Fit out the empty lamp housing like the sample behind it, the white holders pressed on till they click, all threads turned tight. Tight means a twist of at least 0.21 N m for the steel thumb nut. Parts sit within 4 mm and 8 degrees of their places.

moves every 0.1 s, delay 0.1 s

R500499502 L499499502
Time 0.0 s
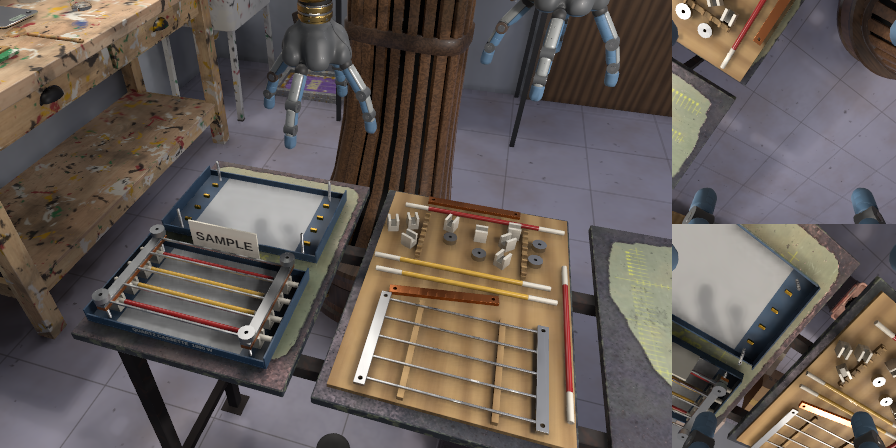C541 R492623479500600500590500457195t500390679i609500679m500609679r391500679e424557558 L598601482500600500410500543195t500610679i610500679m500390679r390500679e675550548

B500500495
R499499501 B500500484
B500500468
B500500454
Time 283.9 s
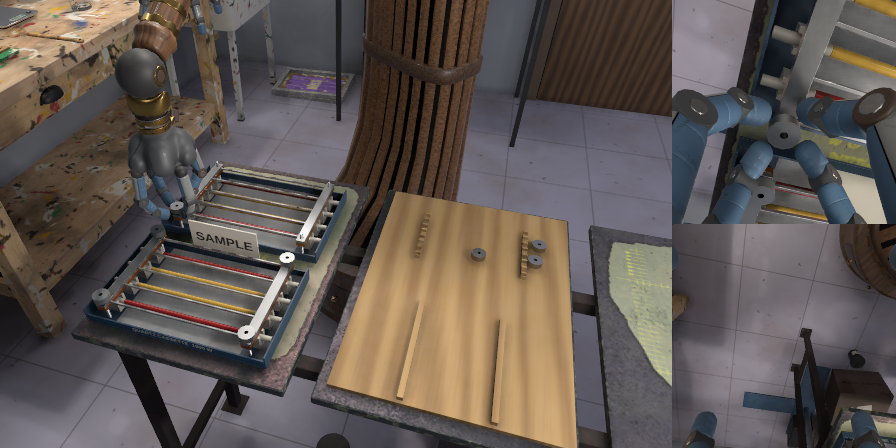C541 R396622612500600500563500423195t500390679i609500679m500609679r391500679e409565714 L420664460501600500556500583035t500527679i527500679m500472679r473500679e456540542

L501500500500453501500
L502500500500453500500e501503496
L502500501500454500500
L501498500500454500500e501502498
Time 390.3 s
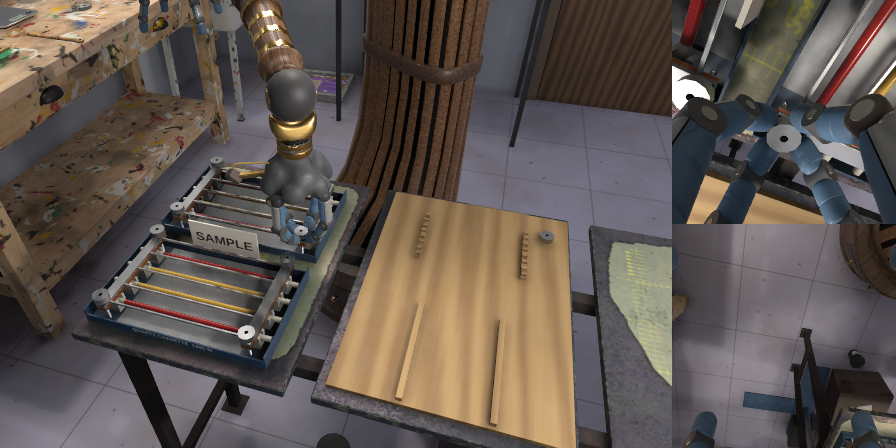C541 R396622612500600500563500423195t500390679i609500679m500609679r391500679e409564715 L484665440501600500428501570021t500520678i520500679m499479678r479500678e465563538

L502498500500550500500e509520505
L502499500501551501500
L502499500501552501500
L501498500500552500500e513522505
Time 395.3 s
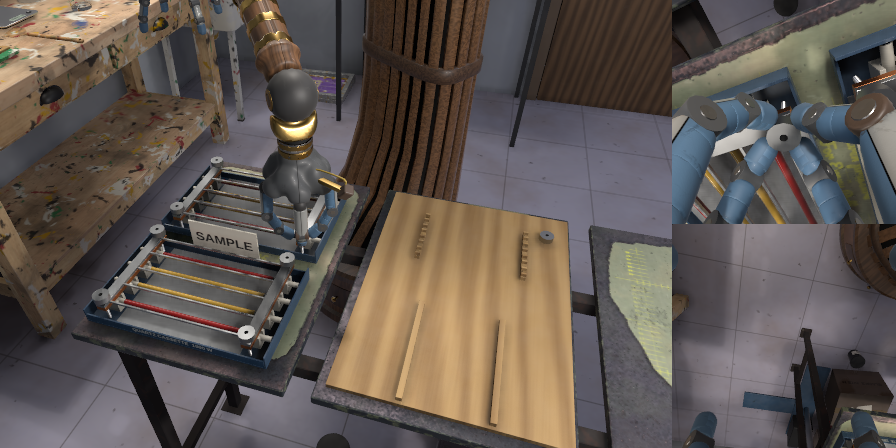C541 R396622612500600500563500423195t500390679i609500679m500609679r391500679e410564715 L484665440500600500512500401023t500521678i521501679m500479678r479500679e460540526

L501499500500531500500
L502499500500542500500i482501490e501511505
L501499500500547501500
L501499500500549501500i482503491m504515492r516498491
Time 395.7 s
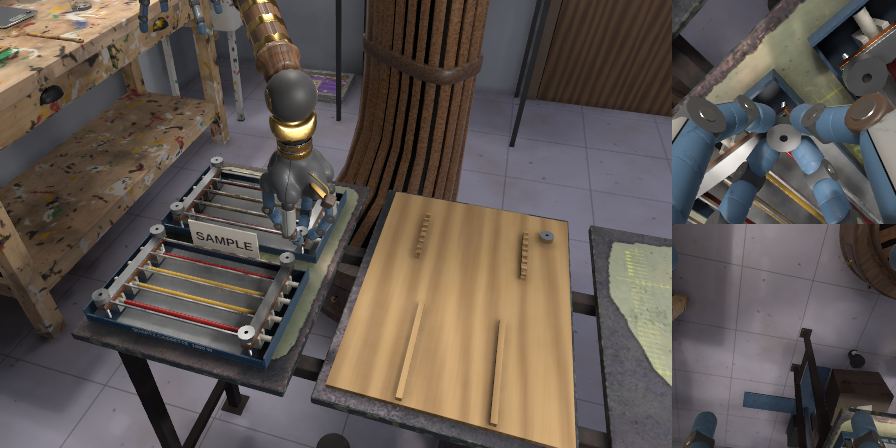C541 R396622612500600500563500423195t500390679i609500679m500609679r391500679e410564715 L484665440500600500469500405022t500520678i521498679m498479678r479501678e460543528

L501499500500549500500e503515507
L501499500500549500500
L502499500500549501500i482504490r516497491
L502499500500549501500e504516507
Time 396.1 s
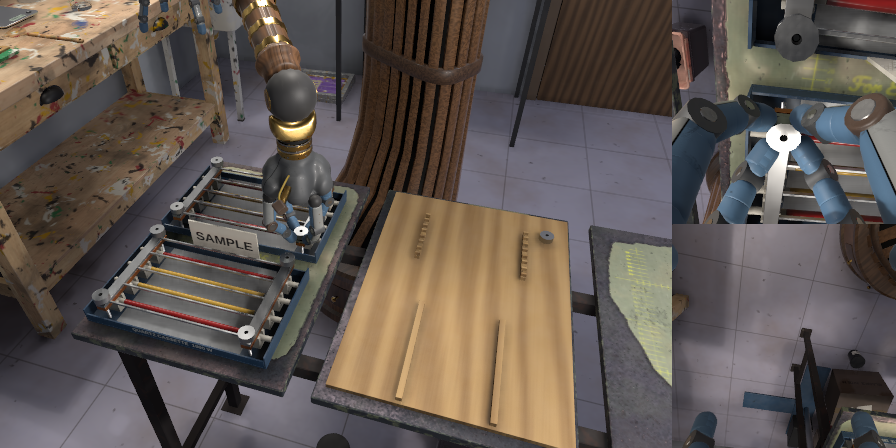C541 R396622612500600500563500423195t500390679i609500679m500609679r391500679e410564715 L484665440500600500409500459022t500520678i521499679m499479678r480501678e461552533

L501499500500549500500
L501499500500549500500e505516506
L501499500500549500500
L501499500500549500500t500490495i482504490m504515492r517496491
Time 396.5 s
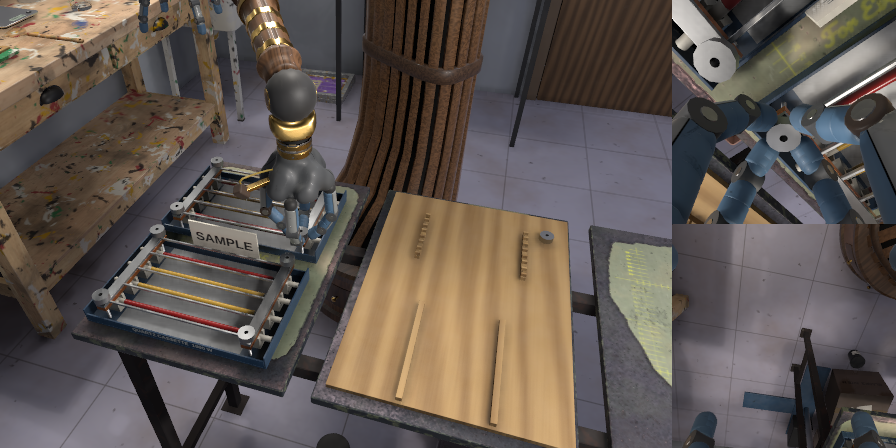C541 R396622612500600500563500423195t500390679i609500679m500609679r391500679e409564715 L484665440501600500403501523022t500520678i520499679m499479678r479501678e463557535

L502499500501549501500e507518505
L502499500501550501500
L501499500500551500500e509519505
L501499500500551500500
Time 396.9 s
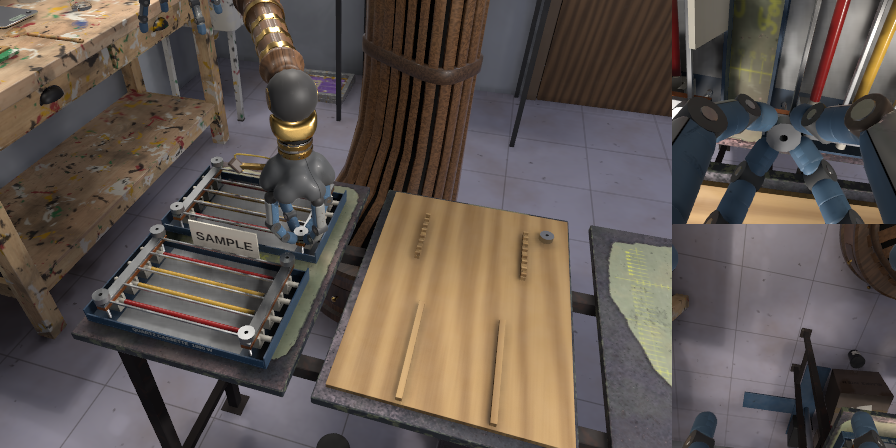C541 R396622612500600500563500423195t500390679i609500679m500609679r391500679e409565715 L484665440500600500445500583022t500520678i521500679m499479678r479500678e466566539

L501499500500551500500
L501498500500551501500e512522505
L501499500500551501500
L501499500500552500500e515522503
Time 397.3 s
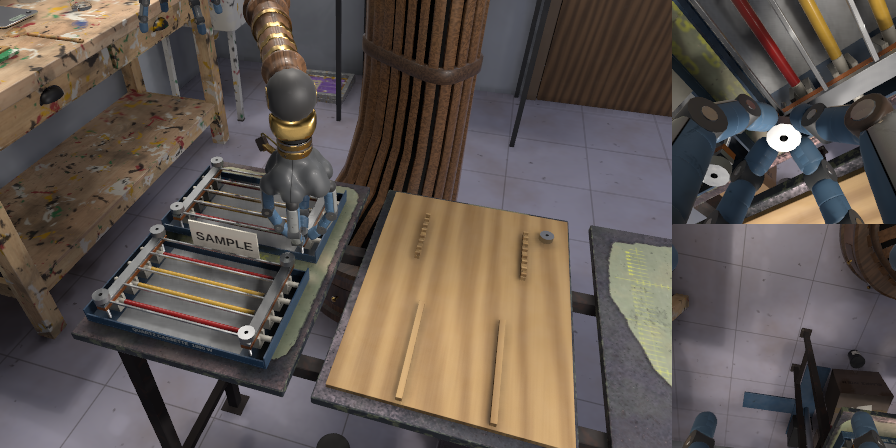C541 R396622612500600500563500423195t500390679i609500679m500609679r391500679e409565715 L484665440500600500528500596022t500520678i520500679m500479678r479500678e473578543

L501498500500552500500i482505490r517496490
L501499500500551500500e517522501
L501499500500552500500
L501498500500553501500t500491495i485504491m503513493r514497492e520523499
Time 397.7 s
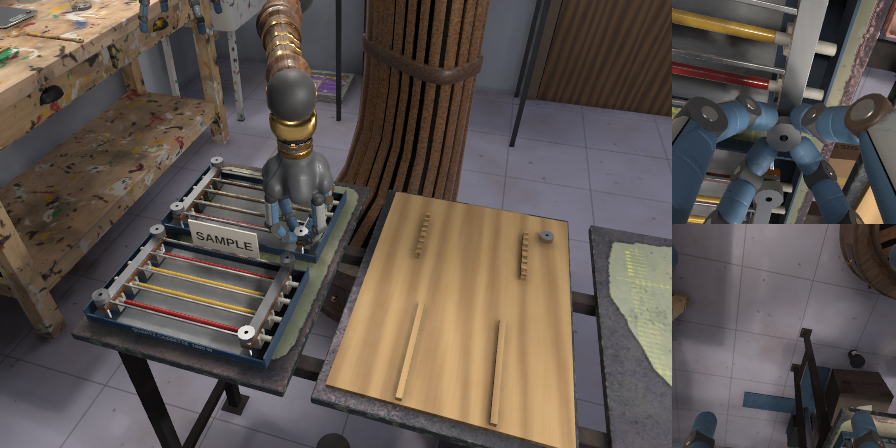C541 R396622612500600500563500423195t500390679i609500679m500609679r391500679e409564715 L484665440501600500583500556022t500521678i521500679m500479678r480500678e478586544

L501498500501546501500t500496498i493501497m501505498r506499497
L501499500500536500500t500500499i500499500m500499500r499500500
L502499500500522500500t500501500i501500500r499500500e508508499
L502499500500508501500t500501500i501500500m500498500r498500500
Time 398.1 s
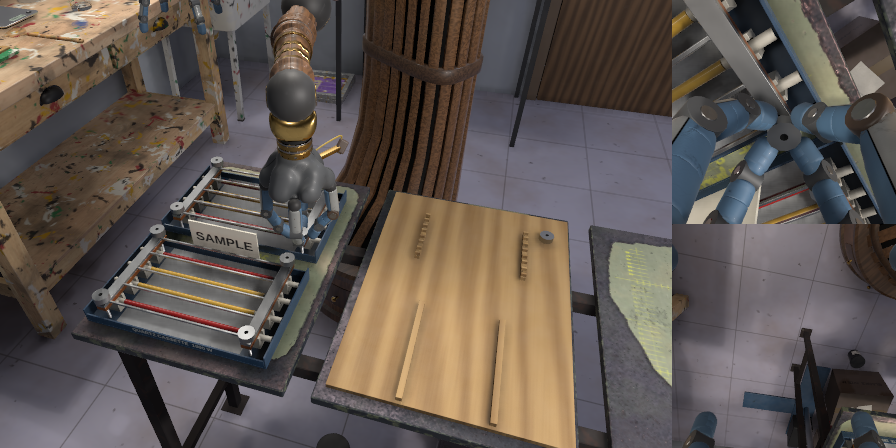C541 R396622612500600500563500423195t500390679i609500679m500609679r391500679e409564715 L484665440500600500600500491023t500522678i522500679m500479678r479500679e487595545

L501499500500491501500t500502500i502501500m500497500r498500500
L501500500500476500500t500503500i503500500m500496500r497500500
L502500500500462500500m500498500e483482499
L502499500500452500500i504500500m500499500r498500500
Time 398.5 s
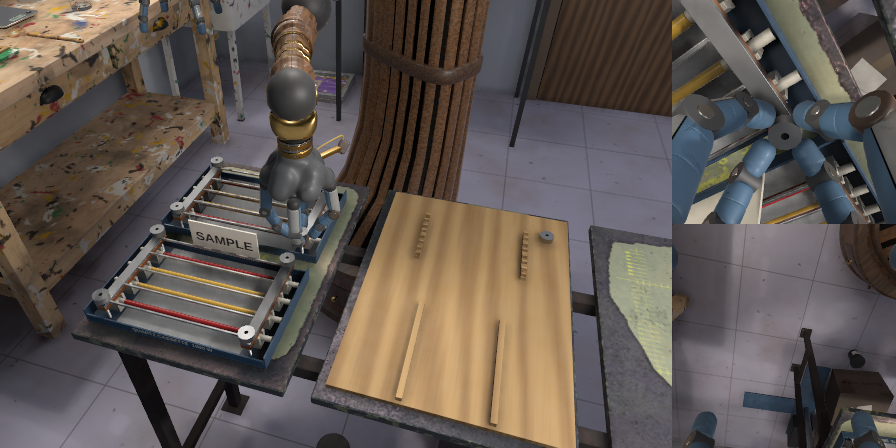C541 R396622612500600500563500423195t500390679i609500679m500609679r391500679e409565715 L484664440500600500600500500029t500524678i524500679m500476678r476500679e485593545

L501499500500448500500t500501500m500499501r498500500e478474497
L501499500500447500500t500501500
L501499500500448500500t500501500m500498500e481474495
L502499500500449499500m500499500
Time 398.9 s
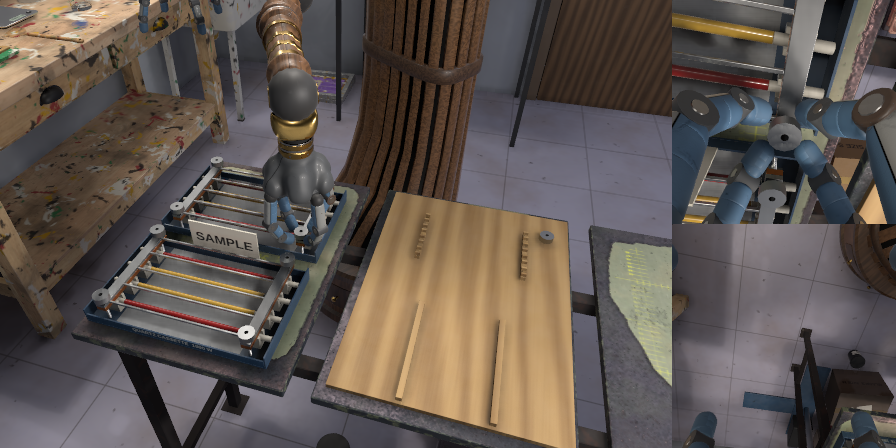C541 R396622612500600500563500423195t500390679i609500679m500609679r391500679e409564715 L484664440499600500572501569032t500526678i527500679m500474679r474500679e476583544

L501499499500449499500
L501500499500448500500e486476492
L502500500500448500500t500501500
L501499501500449500500e488476492
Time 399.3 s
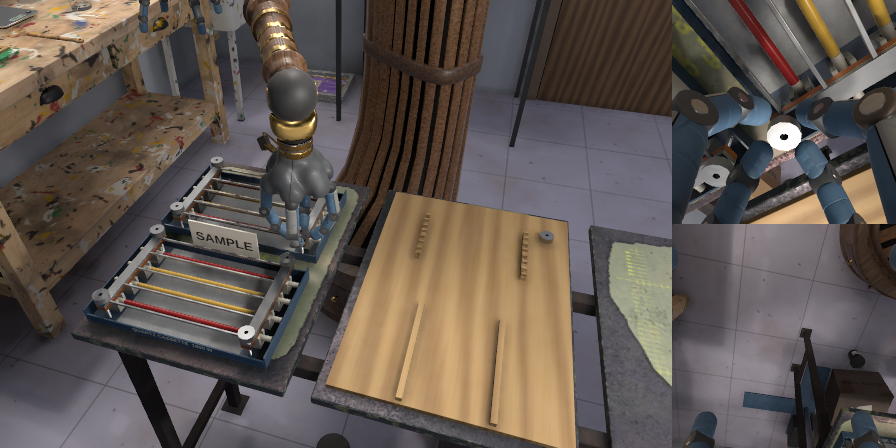C541 R396622612500600500563500423195t500390679i609500679m500609679r391500679e409564715 L484665440500600500492500600034t500527678i527500679m500473679r473500679e468570540

L501499500500449500500
L501499500500450500500
L502499500500451500500e492480491
L501499500500451500500
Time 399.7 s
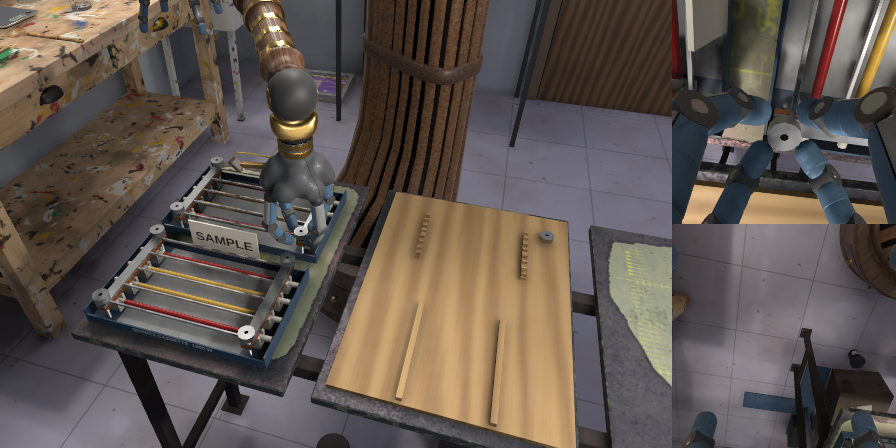C541 R396622612500600500563500423195t500390679i609500679m500609679r391500679e409564715 L484665440500600500432500573035t500527678i527500679m500473679r473500679e465563538

L501499500500451500500
L502500500500451499500e495483490
L501499500500451500500
L501499500500451500500
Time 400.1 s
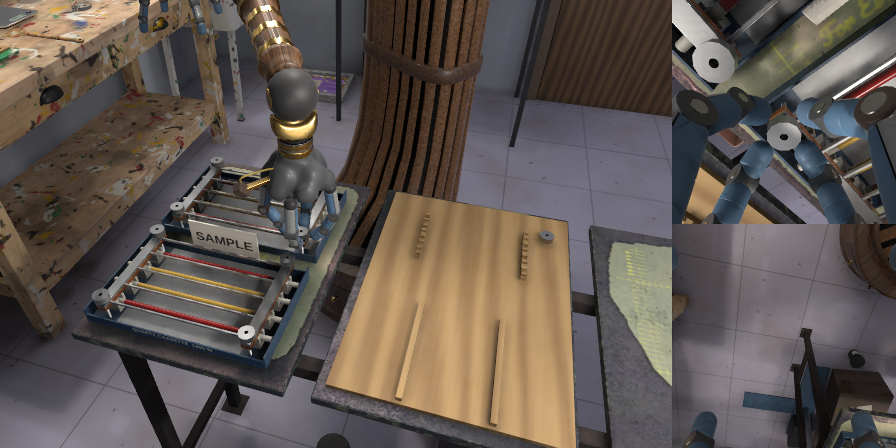C541 R396622612500600500563500423195t500390679i609500679m500609679r391500679e409565715 L484664440500600500400500507035t500528678i527500679m500473679r473500679e462554534

L502499500500451500500e497484490
L501500500500451500500
L501500500500451500500
L501499500500450500500e499488490
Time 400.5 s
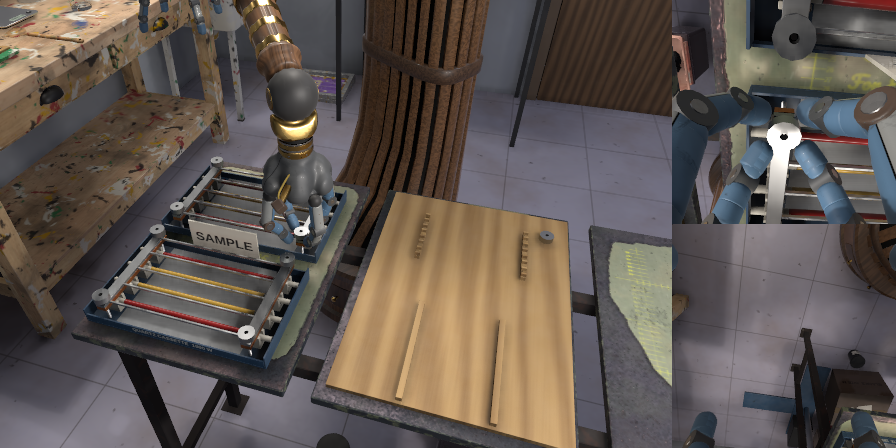C541 R396622612500600500563500423195t500390679i609500679m500609679r391500679e409564715 L484664440500600500422500438035t500528678i527500679m500473679r473500679e460547530

L502499500500450500500
L501499500500453500500t500497500i495500499m500503500r504500500e499487491
L501500500500460500500t500496500i494500499m500505500r505500500
L501499500500470500500t500496500i494500500r505500500
